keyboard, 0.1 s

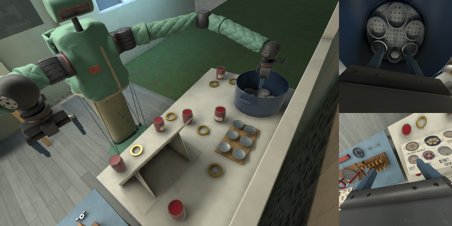R -409 416 339, 0 100 0, 75 0 66, 110. L 468 681 873, 0 100 0, -42 0 -91, 61. Base. Camera 1621, -10 70 71, 99 14 0

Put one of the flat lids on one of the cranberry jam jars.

L> a8 r9 s9 z17
